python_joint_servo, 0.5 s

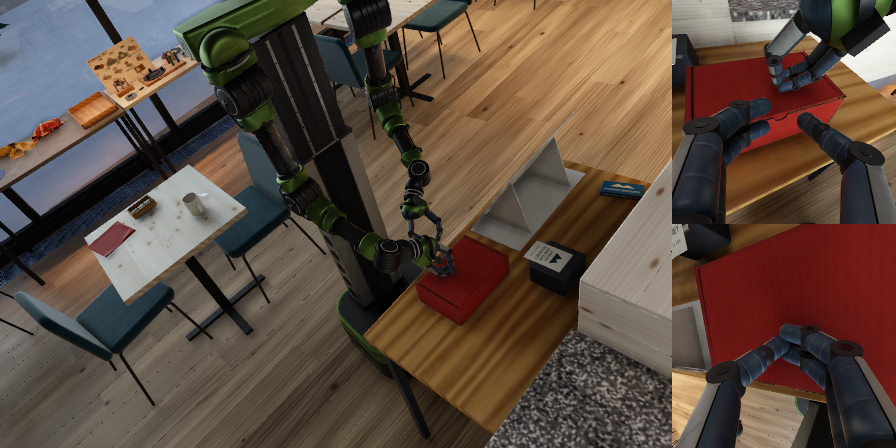R joints -9 2 78 69 -70 69, 508 -2 927, 26 43 -86, 10 -90 -42, 0, tips 0 -4 145, 12 5 146, -12 4 146. L joints -22 -27 97 86 -37 7, 405 26 960, 86 -29 -42, -32 -95 0, 25, tips 0 21 145, 12 -21 147, -12 -21 146. Torso joints 820. Base. Camera 1296 -563 2102, -70 25 -66, 56 77 -30
right.servo_j([-0.153, 0.032, 1.358, 1.209, -1.224, 1.208])
right.gripper.move(0.000)
right.move_thumb(0.000, -0.004, 0.145)
right.move_index(0.012, 0.005, 0.146)
right.move_middle(-0.012, 0.004, 0.146)
left.servo_j([-0.384, -0.479, 1.688, 1.496, -0.650, 0.121])
left.gripper.move(0.025)
left.move_thumb(0.000, 0.021, 0.145)
left.move_index(0.012, -0.021, 0.147)
left.move_middle(-0.012, -0.021, 0.146)
torso.move(0.820)
base.move(0.000, 0.000, 0.000)

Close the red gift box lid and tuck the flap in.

right.servo_j([-0.154, 0.034, 1.328, 1.217, -1.213, 1.181])
right.move_thumb(0.000, -0.003, 0.144)
right.move_index(0.012, 0.003, 0.145)
right.move_middle(-0.012, 0.003, 0.146)
left.servo_j([-0.317, -0.501, 1.718, 1.469, -0.712, 0.125])
left.move_index(0.012, -0.020, 0.147)
left.move_middle(-0.012, -0.021, 0.147)
